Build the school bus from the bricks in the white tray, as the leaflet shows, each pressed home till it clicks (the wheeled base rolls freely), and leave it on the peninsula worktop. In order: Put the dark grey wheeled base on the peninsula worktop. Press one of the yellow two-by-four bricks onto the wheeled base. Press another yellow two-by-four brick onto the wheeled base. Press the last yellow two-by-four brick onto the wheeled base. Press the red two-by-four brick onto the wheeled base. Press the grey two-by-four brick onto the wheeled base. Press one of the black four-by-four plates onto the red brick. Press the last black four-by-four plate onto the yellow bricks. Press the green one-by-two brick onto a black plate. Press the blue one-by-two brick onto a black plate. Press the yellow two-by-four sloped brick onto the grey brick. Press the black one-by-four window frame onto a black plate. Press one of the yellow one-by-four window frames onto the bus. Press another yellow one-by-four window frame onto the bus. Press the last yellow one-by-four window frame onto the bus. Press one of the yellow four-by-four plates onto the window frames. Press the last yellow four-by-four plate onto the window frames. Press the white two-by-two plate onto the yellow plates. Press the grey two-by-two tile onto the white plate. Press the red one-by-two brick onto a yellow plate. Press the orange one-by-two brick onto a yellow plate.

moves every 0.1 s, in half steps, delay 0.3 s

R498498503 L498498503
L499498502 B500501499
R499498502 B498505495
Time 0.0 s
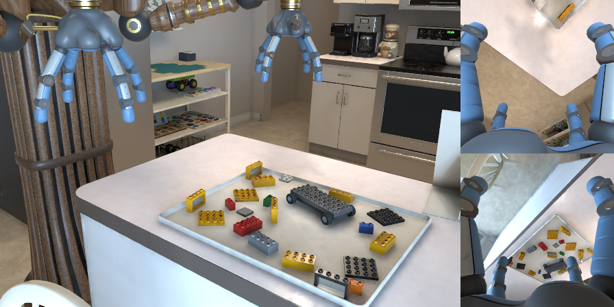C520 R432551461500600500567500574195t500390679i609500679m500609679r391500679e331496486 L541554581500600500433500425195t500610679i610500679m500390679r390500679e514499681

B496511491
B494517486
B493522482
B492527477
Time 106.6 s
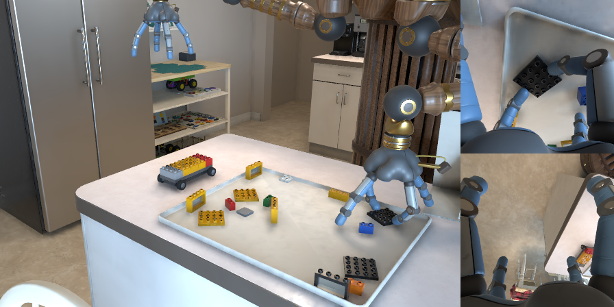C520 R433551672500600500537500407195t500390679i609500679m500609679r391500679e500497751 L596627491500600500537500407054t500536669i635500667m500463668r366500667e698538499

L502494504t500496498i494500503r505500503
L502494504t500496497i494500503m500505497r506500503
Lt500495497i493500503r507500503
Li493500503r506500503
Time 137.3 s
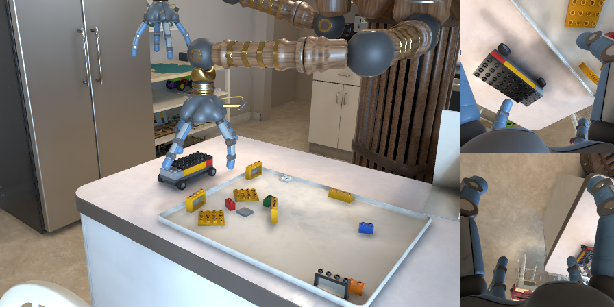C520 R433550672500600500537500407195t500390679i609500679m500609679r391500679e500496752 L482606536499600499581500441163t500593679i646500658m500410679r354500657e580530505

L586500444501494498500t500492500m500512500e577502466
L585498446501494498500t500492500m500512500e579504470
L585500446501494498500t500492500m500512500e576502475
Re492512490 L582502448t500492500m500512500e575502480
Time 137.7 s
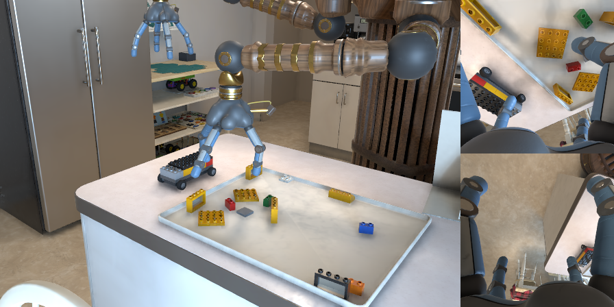C520 R433551672500600500537500407195t500390679i609500679m500609679r391500679e500495752 L501606524499600500583500444139t500583679i646500658m500425679r354500657e599529494

L575506451501496498500t500492500m500512500e570502484
L555516464501496498500t500490500m500512500e549512491
L531524482t500488500m500512500e521518497
L513522494498498499500t500488500m500512500e500510500
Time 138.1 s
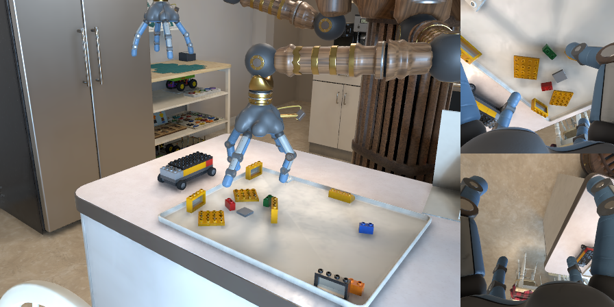C520 R433551672500600500537500407195t500390679i609500679m500609679r391500679e500496751 L519607512499600500585501447114t500573679i646500658m500440679r354500657e619529488

Lt500488500m500512500e492508502
Lt500488500m500513500
Lt500487500m500513500
Lt500487500m500513500
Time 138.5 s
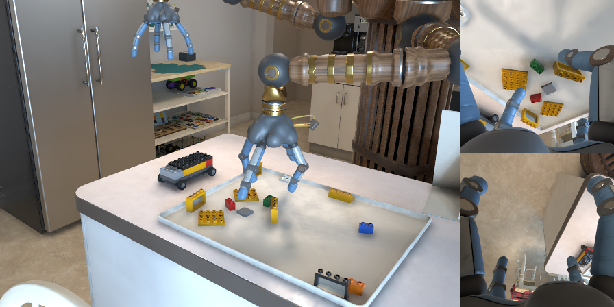C520 R433551672500600500537500407195t500390679i609500679m500609679r391500679e500496751 L525612508500600500586500449085t500558679i646500658m500454679r354500657e627532486

Lt500487500m500513500
Lt500487500m500506500
L501498503t500487499m500506499
Lt500488499
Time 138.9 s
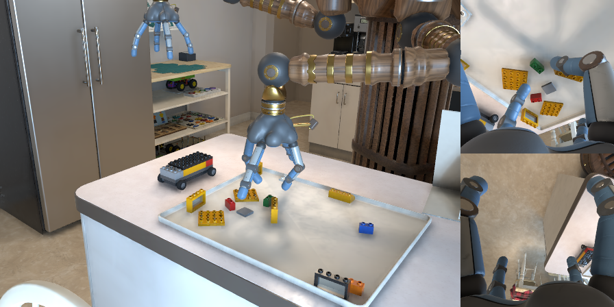C520 R433551672500600500537500407195t500390679i609500679m500609679r391500679e500495752 L525611508500600500586500449056t500544679i646500657m500468679r354500657e627532486

Lt500496498i499500501m500511496r502500502
Lt500501500i501500500m500501500r500500501
Lt500499500m500499500
Lt500492497i496500503m500508495r502500502
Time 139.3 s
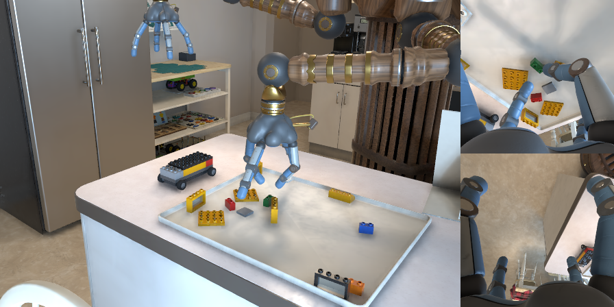C520 R433551672500600500537500407195t500390679i609500679m500609679r391500679e500495752 L524611508500600500586500449029t500525678i646500657m500477679r354500657e627532486

Lt500485493i493500506m500520489r506500505
Lt500500502i502500498m500496502r499500499
Lt500504502i506500495m500495503r498500498
Lt500506504i509500492m500487506r496500496
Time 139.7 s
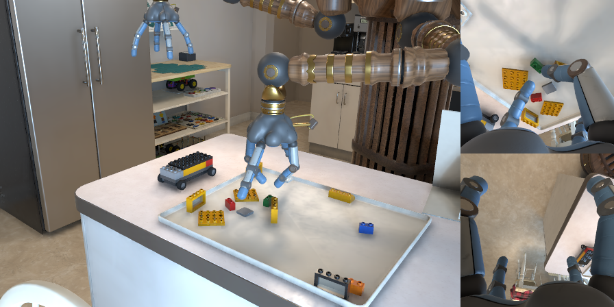C520 R433551672500600500537500407195t500390679i609500679m500609679r391500679e500495752 L524611508500600500586500449017t500521676i642500661m500484675r356500659e627532486

Li505500496m500493503r498500498
hold
L502502501m500498501
L502518501
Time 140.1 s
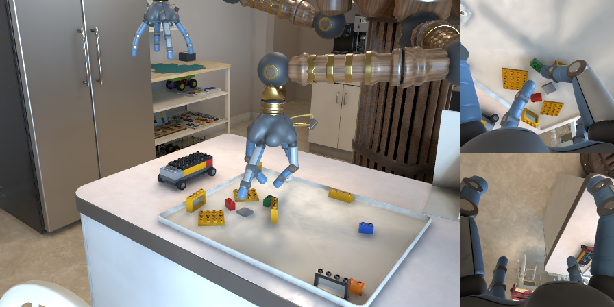C520 R433551672500600500537500407195t500390679i609500679m500609679r391500679e500495752 L524611508500600500586500449020t500522677i644500659m500482677r355500659e627532486

L502534501500498500500
L502540501
L502538501
L502530501
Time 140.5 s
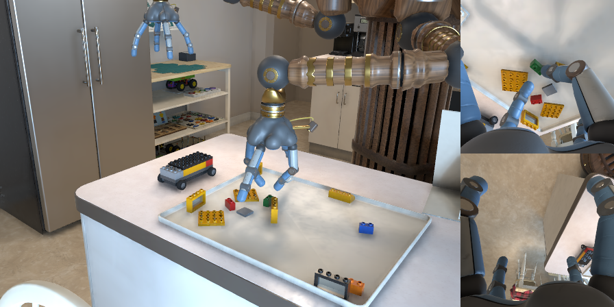C520 R433551672500600500537500407195t500390679i609500679m500609679r391500679e500495752 L524614508500600500586500449026t500523679i646500657m500477679r354500657e627533486

L502522501
Le492504502
hold
hold
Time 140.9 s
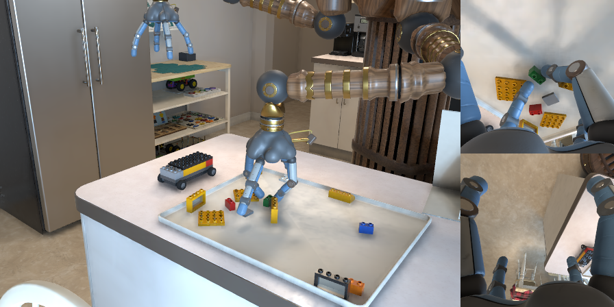C520 R433551672500600500537500407195t500390679i609500679m500609679r391500679e500495752 L524622508500600500586500450026t500523679i646500657m500477679r354500657e626538487

Lt500497500m500503500
Lt500495500m500504500
Lm500505500
Lt500495500m500505500
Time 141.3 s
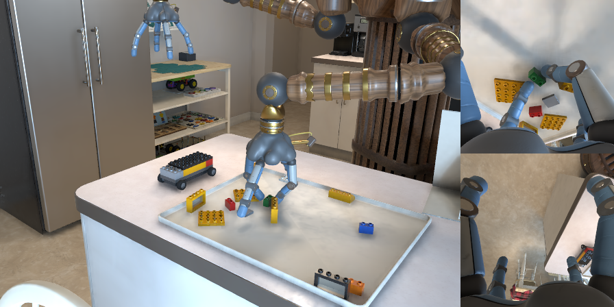C520 R433551672500600500537500407195t500390679i609500679m500609679r391500679e500495752 L524623508500600500586500450026t500523679i646500657m500478679r354500657e626538487

Lt500495500m500505500
Lt500495500m500505500
Lt500499499i499500500m500503498
Lt500498498i496500504m500505497r505500504
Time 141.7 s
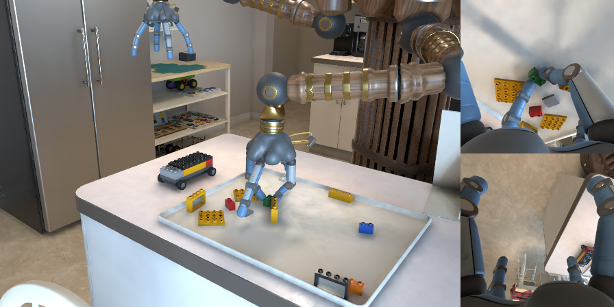C520 R433551672500600500537500407195t500390679i609500679m500609679r391500679e500495752 L524623508500600500586500450014t500517679i646500657m500483679r354500657e626538487

Li492500506r507500506
Lt500495498m500506498r508500506
Li496500503r507500505
Li502500498r507500505
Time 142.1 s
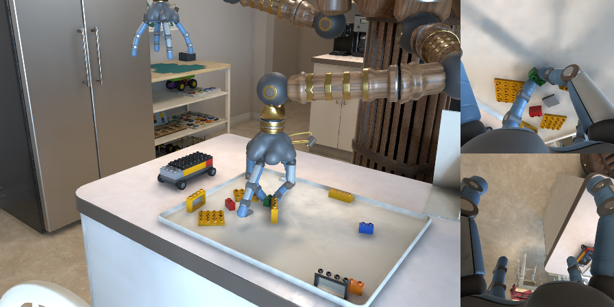C520 R433551672500600500537500407195t500390679i609500679m500609679r391500679e500495752 L524623508500600500586500450013t500516679i645500658m500484679r355500658e626538487

hold
L502494501
L502478501
L502454501
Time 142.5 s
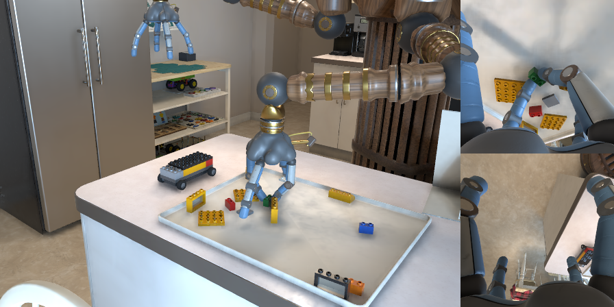C520 R433551672500600500537500407195t500390679i609500679m500609679r391500679e500495752 L524623508500600500586500450012t500515679i634500668m500484680r366500666e626538487

L503426502i505500496m500506497r501500501e494462498
L497414505500496500500e487452498
L479426517500484500500e466462504
Re495498492 L462450530501472498500e447480508
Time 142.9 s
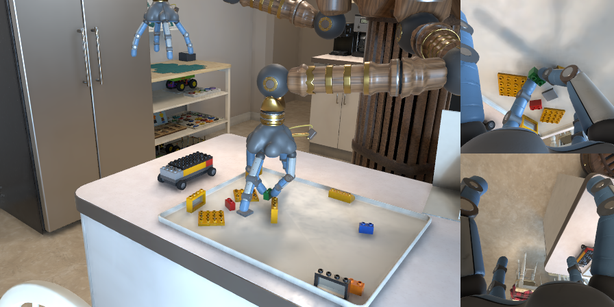C520 R433551672500600500537500407195t500390679i609500679m500609679r391500679e500495752 L524616508500600500586500450012t500515679i633500668m500484680r367500668e626536487

L451476535500466500500e435486512
L451498539500466500500
L449498538500466500500
L450498537500464500500
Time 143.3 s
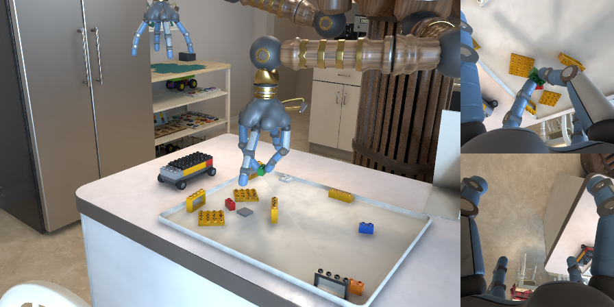C520 R433550672500600500537500407195t500390679i609500679m500609679r391500679e500495752 L520602511500600500592500460012t500515679i633500668m500484680r368500668e622527487

L452502538501464503500
L451500539501466503500
L451500539499466502500e439500525
L451500539499464502500e440498526
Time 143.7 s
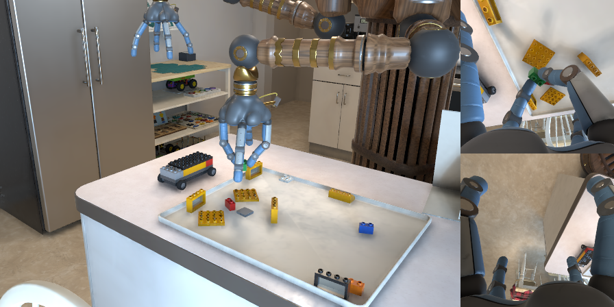C520 R433551672500600500537500407195t500390679i609500679m500609679r391500679e500495751 L507602520500600500599500490012t500515679i633500668m500484680r368500668e609527490

L450500537499464502500e438500529
L450500537500464500500
L450498537502466501500
L452502538501466503500
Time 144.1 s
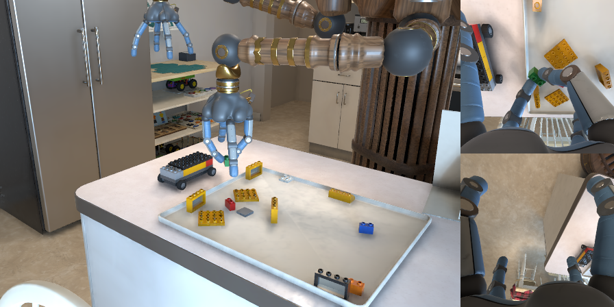C520 R433551672500600500537500407195t500390679i609500679m500609679r391500679e500495752 L497603528500600500599500514012t500515679i633500668m500484680r368500668e597528495

L452500538499464502500
L452498538499464502500e444500538
L452498538499466502500e442498541
L453500536499466502500e447502542
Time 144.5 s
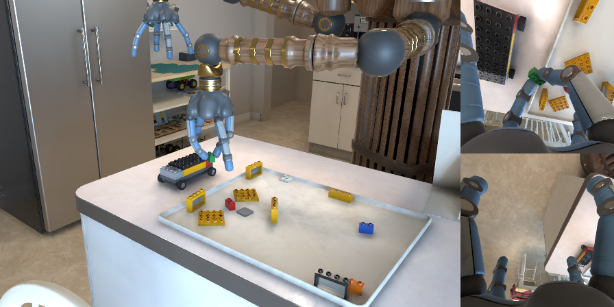C520 R433551672500600500537500407195t500390679i609500679m500609679r391500679e500495752 L485603536500600500591500541012t500515679i633500668m500484680r368500668e584529502

L451502535499466502500
L456504531501468503500
L469514525501476503500
L483516515499486502500
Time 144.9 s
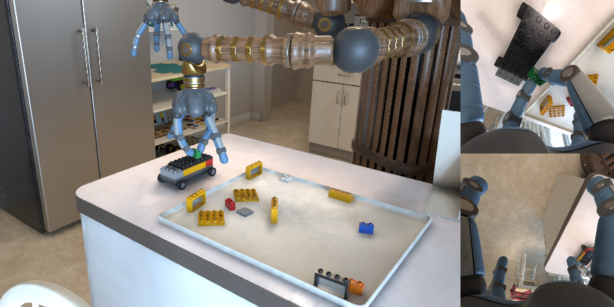C520 R433551672500600500537500407195t500390679i609500679m500609679r391500679e500495752 L472603545500600499574500567012t500515679i633500668m500484680r368500668e573529510

L494510506499494502500
hold
hold
hold
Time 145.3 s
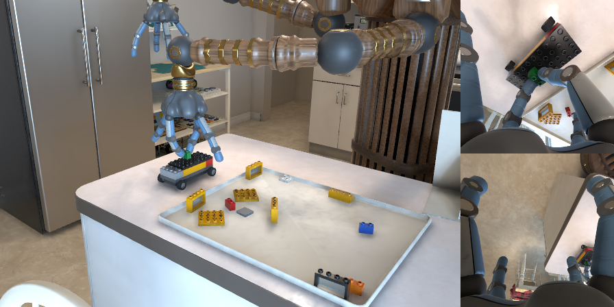C520 R433551672500600500537500407195t500390679i609500679m500609679r391500679e500495752 L466606549500600499563501577012t500515679i633500668m500484680r368500668e565531517

hold
hold
Lm500507496
L506500499
hold
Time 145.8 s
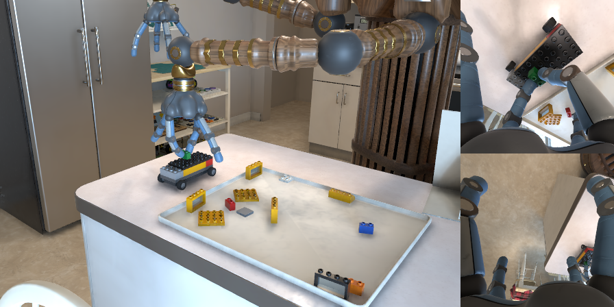C520 R433551672500600500537500407195t500390679i609500679m500609679r391500679e500495752 L465606550499600499563501578012t500515679i633500668m500484680r368500668e565531517

hold
hold
L501502498
L501506498
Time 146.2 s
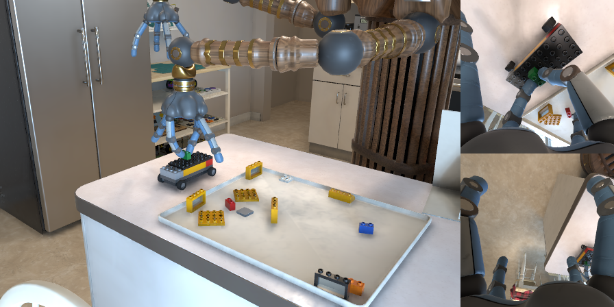C520 R433551672500600500537500407195t500390679i609500679m500609679r391500679e500495752 L466607550499600499563501578011t500516679i633500668m500485679r368500668e566531517

L503506499
L503504499
L503502499
hold
L503502499
